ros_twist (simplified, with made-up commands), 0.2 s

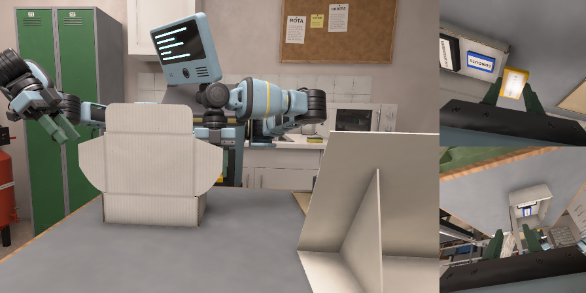R 627 -272 212, 2 65 -76, -100 2 -1, 41. L 531 74 111, 20 2 -98, -8 100 1, 44. Base. Camera 1279 123 300, -99 -5 -15, -5 100 2

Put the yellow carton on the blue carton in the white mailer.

right_twist: {linear: {x: 0.000, y: 0.000, z: 0.000}, angular: {x: 0.00, y: 0.00, z: 0.00}}
right_gripper: {position: 0.041}
left_twist: {linear: {x: 0.057, y: -0.225, z: -0.006}, angular: {x: -0.02, y: 0.02, z: -0.23}}
left_gripper: {position: 0.034}
cmd_vel: {linear: {x: 0.000, y: 0.000}, angular: {z: 0.00}}
